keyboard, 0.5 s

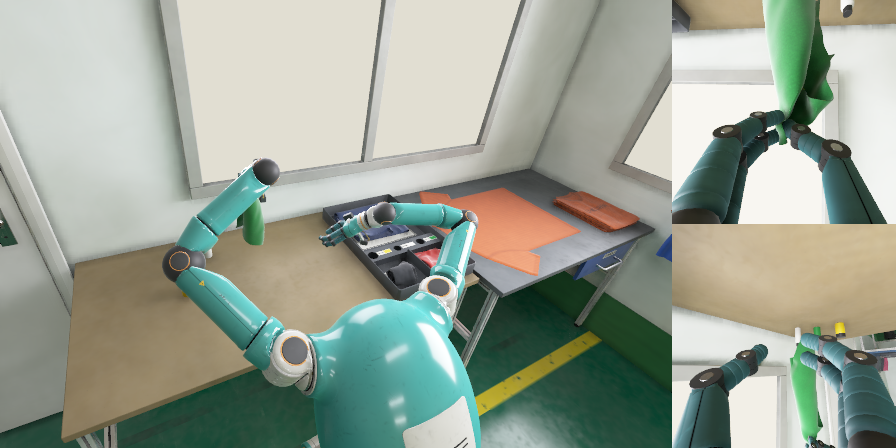R 28 730 1023, -74 62 26, -30 4 -95, 36, tips 0 -27 145, 12 26 147, -12 26 146. L -226 522 1032, -34 47 82, -93 -1 -38, 0, tips 0 5 146, 12 -8 146, -12 -7 147. Base. Camera 1727, 5 55 83, 100 -8 0

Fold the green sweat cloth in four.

R> a13 r3 w2 k1 e4 j6 x1 thumb 0 -1 0 index 0 1 1 L> d13 f1 w14 e1
